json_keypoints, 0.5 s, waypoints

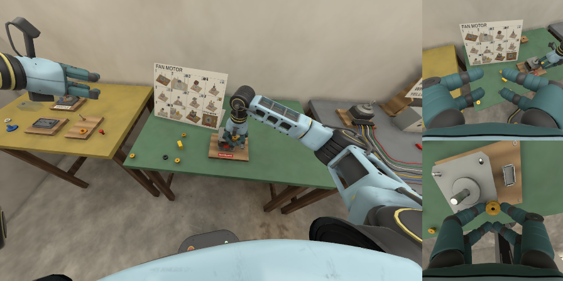R 487 -179 940, 0 0 -100, -49 -87 0, 22, tips 18 -18 130, 19 20 131, -19 8 128, -19 -8 128. L 524 225 1237, 67 -47 -57, -58 -82 0, 24, tips 19 20 109, 19 -20 109, -19 -20 109, -19 20 109. Base. Camera 128 -12 1441, 60 -11 -79, -17 -99 0
{"right": {"points": [487.5, -178.6, 1059.9, 497.4, -160.8, 939.9, 477.0, -197.0, 940.0], "thumb": [18.5, -18.2, 130.5], "index": [18.6, 19.6, 131.3], "middle": [-18.6, 7.6, 127.9], "ring": [-18.6, -8.0, 127.6]}, "left": {"points": [443.1, 281.6, 1305.6, 510.9, 206.8, 1237.2, 536.2, 242.6, 1237.1], "thumb": [18.6, 20.2, 109.0], "index": [18.6, -19.9, 109.2], "middle": [-18.6, -20.4, 108.9], "ring": [-18.6, 20.5, 108.8]}, "base": [0.0, 0.0, 0.000]}

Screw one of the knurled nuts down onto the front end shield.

{"right": {"points": [489.0, -199.7, 1059.8, 473.5, -182.4, 939.7, 505.1, -218.0, 940.0], "thumb": [18.5, -21.2, 130.5], "index": [18.6, 21.9, 131.3], "middle": [-18.6, 17.7, 129.9], "ring": [-18.6, -18.2, 129.6]}, "left": {"points": [442.9, 281.6, 1305.8, 510.5, 206.7, 1237.3, 535.9, 242.6, 1237.2], "thumb": [18.6, 20.4, 108.9], "index": [18.6, -20.0, 109.1], "middle": [-18.6, -20.1, 108.7], "ring": [-18.6, 20.5, 108.7]}, "base": [0.1, -0.2, 0.000]}
